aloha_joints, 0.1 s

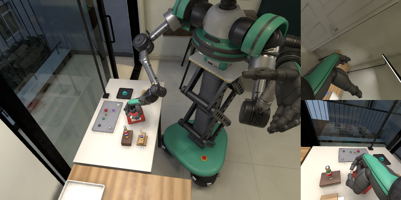R joints 58 24 -84 93 17 -99 151, 518 -93 94, 43 13 -89, 29 -96 0, 2, tips 17 33 106, 19 58 109, 7 43 69, -10 41 61, -21 40 55. L joints 44 23 24 129 15 -94 105, 477 416 612, 95 -30 6, -30 -90 31, 96, tips 15 12 123, 21 -106 124, 4 -106 125, -13 -107 122, -28 -104 102. Torso joints 349. Camera 821 504 912, -41 -56 -72, -78 62 -4
[0.766, 0.399, 0.418, 2.260, 0.254, -1.647, 1.838, 1.00, 0.015, 0.012, 0.123, 0.021, -0.106, 0.124, 0.004, -0.106, 0.125, -0.013, -0.107, 0.122, -0.028, -0.104, 0.102, 1.005, 0.427, -1.471, 1.622, 0.292, -1.735, 2.627, 0.03, 0.017, 0.033, 0.106, 0.019, 0.058, 0.109, 0.007, 0.043, 0.069, -0.010, 0.041, 0.061, -0.021, 0.040, 0.055, 0.349]

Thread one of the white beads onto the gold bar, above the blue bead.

[0.763, 0.398, 0.419, 2.260, 0.254, -1.645, 1.837, 1.00, 0.015, 0.012, 0.123, 0.021, -0.106, 0.124, 0.004, -0.106, 0.125, -0.013, -0.107, 0.122, -0.028, -0.104, 0.102, 1.027, 0.298, -1.474, 1.557, 0.292, -1.777, 2.626, 0.00, 0.017, 0.035, 0.105, 0.019, 0.055, 0.107, 0.007, 0.043, 0.069, -0.010, 0.041, 0.061, -0.021, 0.040, 0.056, 0.350]
